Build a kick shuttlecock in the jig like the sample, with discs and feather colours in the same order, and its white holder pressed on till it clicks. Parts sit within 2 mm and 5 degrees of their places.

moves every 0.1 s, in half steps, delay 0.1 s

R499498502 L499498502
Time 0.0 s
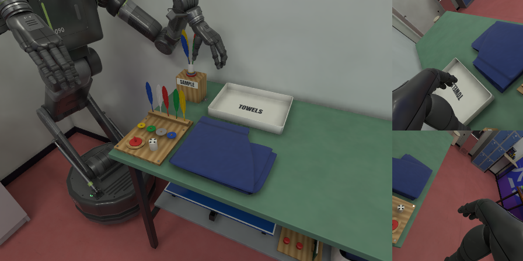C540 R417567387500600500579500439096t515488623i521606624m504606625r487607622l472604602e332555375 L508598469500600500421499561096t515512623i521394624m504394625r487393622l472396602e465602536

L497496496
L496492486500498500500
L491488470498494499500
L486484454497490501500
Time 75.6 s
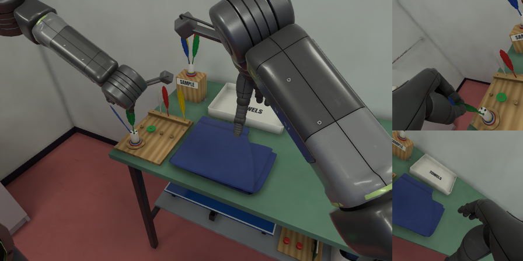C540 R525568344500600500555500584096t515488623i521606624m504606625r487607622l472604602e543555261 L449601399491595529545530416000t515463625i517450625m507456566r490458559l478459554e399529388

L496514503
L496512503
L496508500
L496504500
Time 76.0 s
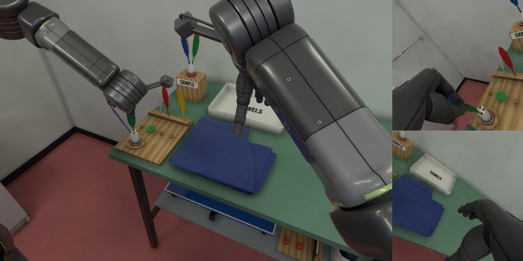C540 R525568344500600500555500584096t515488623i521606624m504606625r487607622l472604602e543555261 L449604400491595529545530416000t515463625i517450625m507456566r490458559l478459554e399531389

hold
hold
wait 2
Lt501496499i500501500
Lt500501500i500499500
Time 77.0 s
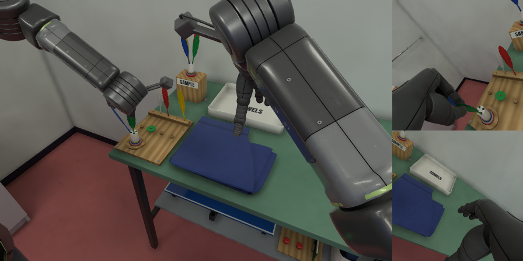C540 R525568344500600500555500584096t515488623i521606624m504606625r487607622l472604602e543555261 L449605400491595529545530416000t515466625i517451625m507456566r490458559l478459554e399531389

Lt500507499i498485501m500500503r500500502l500500502
Lm500500505r500502503
Lt500504499i499491499m500500506r501503504
Lt501499500i500497499m500500505r500502503l501502503
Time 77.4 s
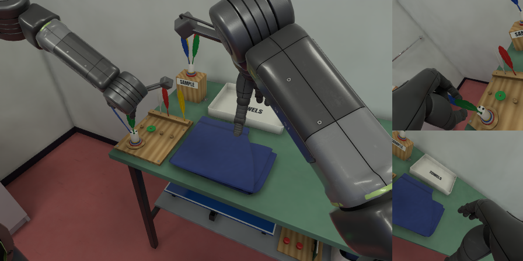C540 R525568344500600500555500584096t515488623i521606624m504606625r487607622l472604602e543555261 L449605400491595529545530416009t515471624i515439626m507456570r490459561l478459555e399531389

Lt500497500m500500502r500500502l501502503
Lt500497500m500500502r500499503
Ll500500502
hold
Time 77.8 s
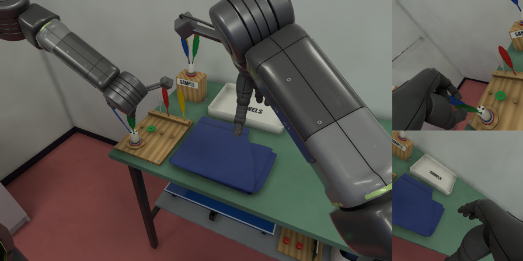C540 R525568344500600500555500584096t515488623i521606624m504606625r487607622l472604602e543555261 L449605400491595529545530416007t515469624i516438625m507456574r490460565l479461558e399531389

L498494499
L500486496
L502472492i500501500
L502458488500502500500
L507456495498506499500
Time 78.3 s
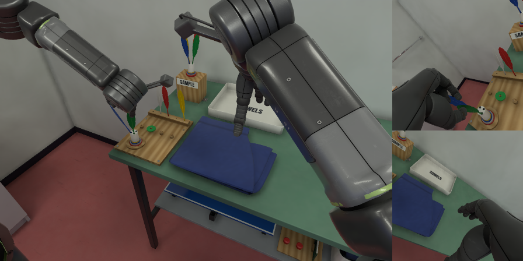C540 R525568344500600500555500584096t515488623i521606624m504606625r487607622l472604602e543555261 L449603400491595529545530416006t515469624i516438625m507456574r490460566l478461559e399530388

L516466508496514495500
L525482525493522492500
L531496539490528488500e468492510
L536504548489534487500
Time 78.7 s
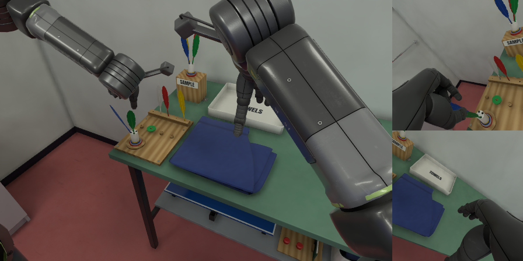C540 R525568344500600500555500584096t515488623i521606624m504606625r487607622l472604602e543555261 L453596401496596527538526411006t515469624i516439625m507456574r490460566l478461559e396526388

L539506554490536485500
L539508554490536485500
L540508553490536485500
L540508553490536485500e463518514
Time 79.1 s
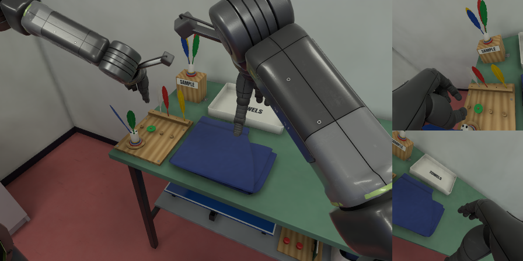C540 R525568344500600500555500584096t515488623i521606624m504606625r487607622l472604602e543555261 L462598411510598518517517403006t515469624i516439625m507456574r490460566l478461559e388528392

L540508553490536485500e468520513
L540508553488536485500e473528513
L540508553488536485500e480532512
L539510554488536485500e485534510
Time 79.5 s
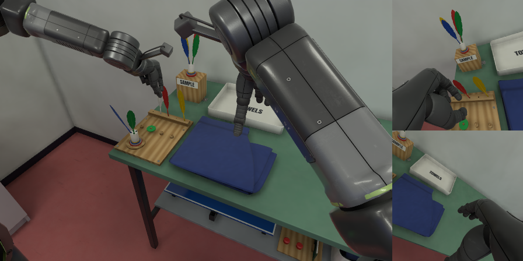C540 R525568344500600500555500584096t515488623i521606624m504606625r487607622l472604602e543555261 L471600421522597506493508401006t515469624i516439625m507456574r490460566l478461559e382532394

L541510555490536485500e498536508
L540512553490536485500e508538506
L537512549490532485500e512544504
L528510537492524489500e517538502
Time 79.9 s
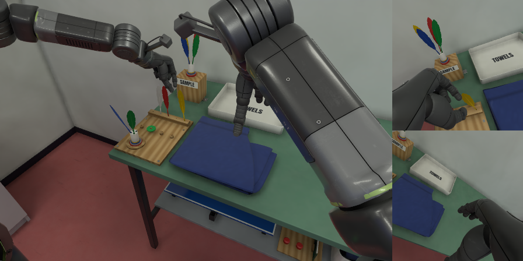C540 R525568344500600500555500584096t515488623i521606624m504606625r487607622l472604602e543555261 L480602432531595491469502405006t515469624i516439625m507456574r490460566l478461559e381539396

L516510525496516491500
L508506511
hold
hold
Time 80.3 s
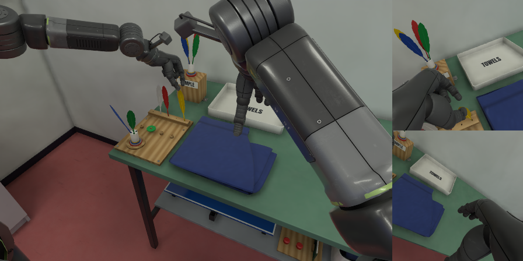C540 R525568344500600500555500584096t515488623i521606624m504606625r487607622l472604602e543555261 L484604438534592484457500410006t515469624i516439625m507456574r490460566l478461559e384545396

L499498497500500500500
hold
L498498499
hold
L495502502499500497500
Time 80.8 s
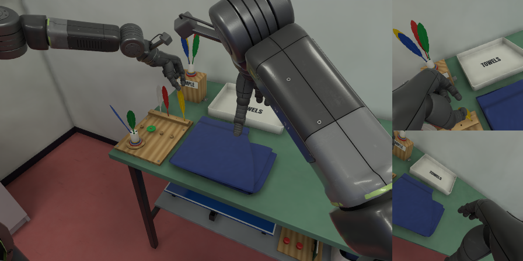C540 R525568344500600500555500584096t515488623i521606624m504606625r487607622l472604602e543555260 L485604438535592484457500410006t515469624i516439625m507456574r490460566l478461559e384546396

L491506504498502495500
L489514503497502494500
L491520504497500494500
L495526502497500496500
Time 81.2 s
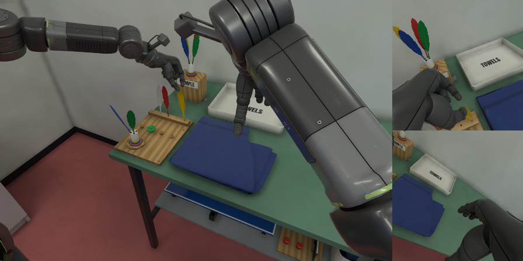C540 R525568344500600500555500584096t515488623i521606624m504606625r487607622l472604602e543555260 L484606438537591482456500410006t515469624i516439625m507456574r490460566l478461559e382547397

L498528499
L499524497
L499516497
L499508497
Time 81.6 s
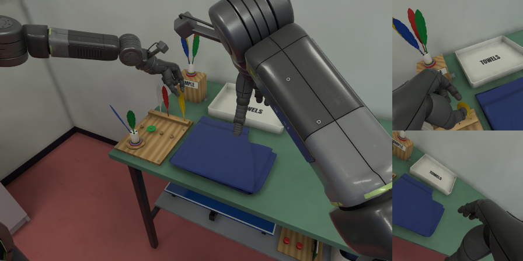C540 R525568344500600500555500584096t515488623i521606624m504606625r487607622l472604602e543555261 L484612439538590481456500410006t515469624i516439625m507456574r490460566l478461559e382551397

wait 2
Lt500498500i500501500
Lt500496500i500504500
Lt500496500
Lt500496500i500504500
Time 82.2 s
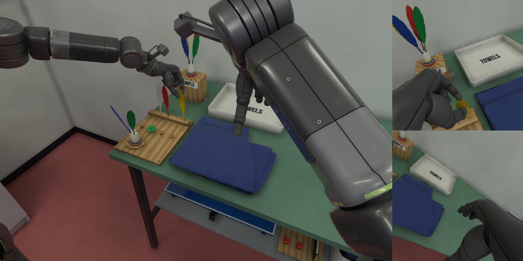C540 R525568344500600500555500584096t515488623i521606624m504606625r487607622l472604602e543555261 L484613438538590481456500410004t515467624i516440625m507456574r490460566l478461559e383552397

Lt500496500i500504500
Lt500496500i500504500
Lt500496500i501504500
Lt500496500i501504500
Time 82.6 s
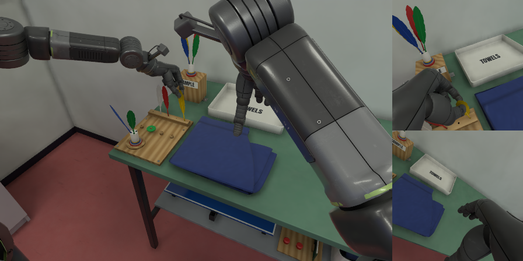C540 R525568344500600500555500584096t515488623i521606624m504606625r487607622l472604602e543555261 L484613438538590481456500410000t515462624i516445625m507456574r490460566l478461559e383552397

Lt500496500i501504500
L496492500t500497499i500503499m500500499
L496484500t500495498i500506498m500500497r500499498l501500498
L496470500i501506497r500500497
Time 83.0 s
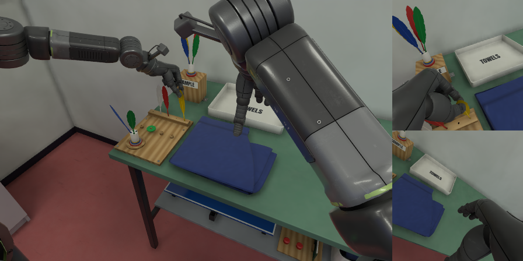C540 R525568344500600500555500584096t515488623i521606624m504606625r487607622l472604602e543555261 L484613438538591481456500410000t515460625i517446626m507456574r490460566l478461559e382552397

L491460500498498499500t501490497i501506498m500500497l501500497
L480458496497492501500i501504499m500500497r500500497e481472501
L469464490495484502500m500500497r500500497l500500498e477462501
L457476484492476503500m500500497l500500498
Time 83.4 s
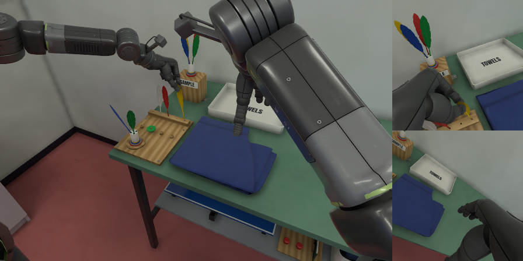C540 R525568344500600500555500584096t515488623i521606624m504606625r487607622l472604602e543555260 L482606439539590481458499409000t515462625i517450625m507456570r490460562l479461556e380548397

L445484480489470503500
L438488476488466505500t501492498i500507498m500500498r499499499l500499499
L438488476488464505500
L439490475487464507500
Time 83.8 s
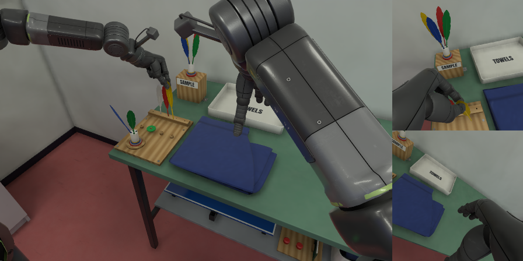C540 R525567344500600500555500584096t515488623i521606624m504606625r487607622l472604602e543555261 L472602435540590483477492403000t515460625i517448626m507456567r490460560l479460555e372541397

L439490475487464507500t502492498i501507498r500499499l500500499
L438488476487464507500
L438490476486466504500e467476494
L438490476486466504500e471478494
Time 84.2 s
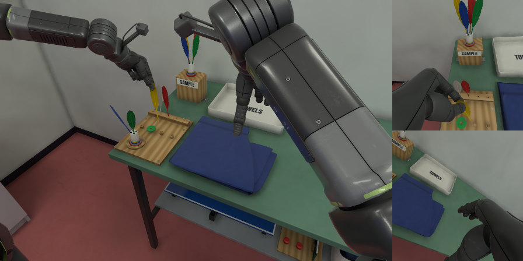C540 R525568344500600500555500584096t515488623i521606624m504606625r487607622l472604602e543555261 L460601430541590486503484401000t515460625i516448626m507456567r490459559l478460554e364537397

L441490475487464507500
L441490475487464507500
L442488476488466505500
L449494480489472503500
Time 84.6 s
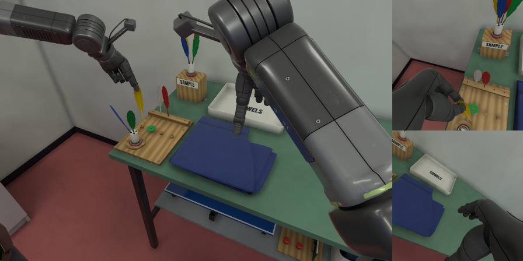C540 R525567344500600500555500584096t515488623i521606624m504606625r487607622l472604602e543555260 L448599426541591489528476407000t515460625i516448626m507456567r490459559l478460553e358534395

L461500484491478504500
L477504488494486503500
L490504493
L497504496
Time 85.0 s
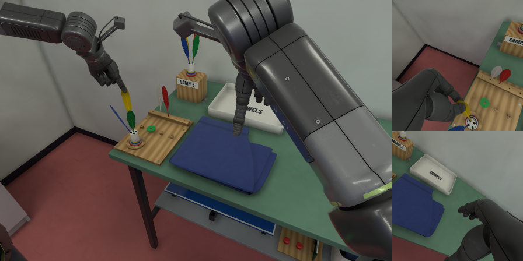C540 R525567344500600500555500584096t515488623i521606624m504606625r487607622l472604602e543555261 L440599422541591490543471415000t515460625i516448626m507456567r490459559l478460553e354533395

hold
hold
hold
L498498499502498501500
L498498499504498502500
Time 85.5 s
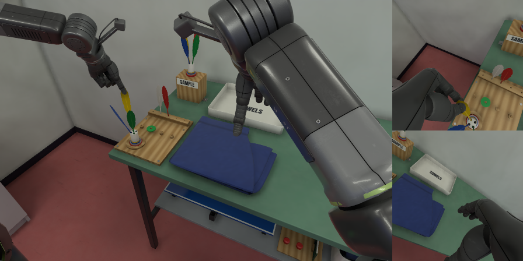C540 R525568344500600500555500584096t515488623i521606624m504606625r487607622l472604602e543555261 L440600422541591490544471415000t515460625i516448626m507456567r490459559l478460553e354533395

L499500497
L499504497502500501500
L499506497
L499506497
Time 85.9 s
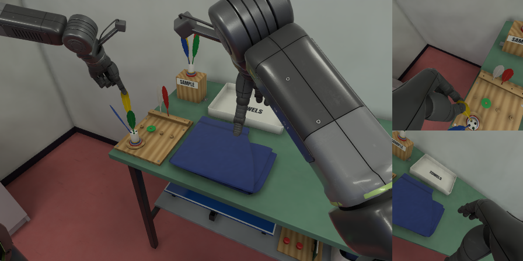C540 R525568344500600500555500584096t515488623i521606624m504606625r487607622l472604602e543555261 L440600422540591492545473415000t515460625i516448626m507456567r490459559l478460553e355533395

L499508497
L498510495
L498512495
L501514494
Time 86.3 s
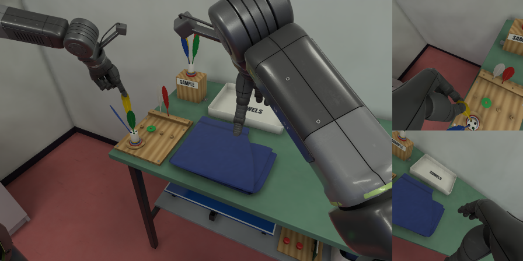C540 R525568344500600500555500584096t515488623i521606624m504606625r487607622l472604602e543555261 L440602422540591492545473415000t515460625i516448626m507456567r490459559l478460553e355534395

L500514496
L500510496
L499504497
hold
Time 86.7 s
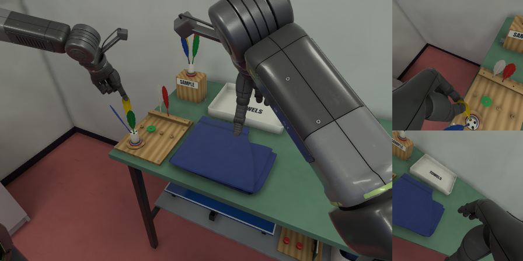C540 R525568344500600500555500584096t515488623i521606624m504606625r487607622l472604602e543555261 L440605421540591492545473415000t515460625i516448626m507456567r490459559l478460553e356536395

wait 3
Lt501496499i500503499
Lt500499500i500499500
Lt500501500
Lt500501500i500498501
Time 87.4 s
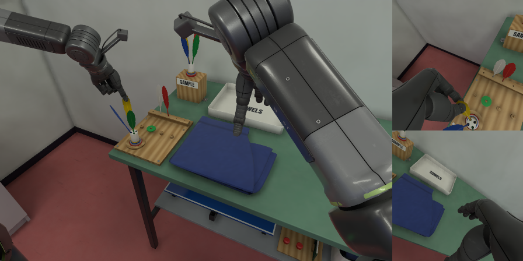C540 R525568344500600500555500584096t515488623i521606624m504606625r487607622l472604602e543555261 L440605421540591492545473415000t515461625i516448626m507456567r490459559l478460553e356536396

Lt500502499i499497500
Lt500502499i499495500
Lt501507499i499491499m500500503r500500502l500500502
Lt500506500m500500502r500500503
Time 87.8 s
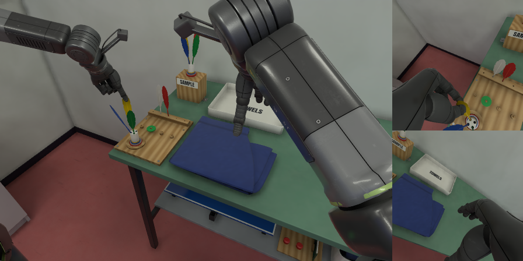C540 R525568344500600500555500584096t515488623i521606624m504606625r487607622l472604602e543555261 L440605421540591492545473415000t515463625i516446626m507456567r490459559l478460553e356536396

Lm500500502r500500504
Lt500501500i500498500m500500502l500500502
Lr500500502
Lm500500502r500500502
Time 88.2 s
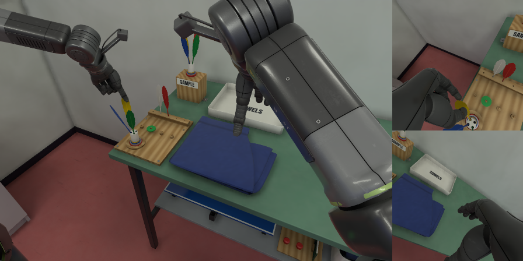C540 R525568344500600500555500584096t515488623i521606624m504606625r487607622l472604602e543555261 L440605421540591492545473415006t515468625i516438625m507456570r490459563l478460556e356536396

Lm499500502l501500502
Lm499500502r500500502
L498494499m500500502r500501501e501492498
L497486501m500500502r500501501l500501501e504488497
L497474505m500500502
L496462512502502501500
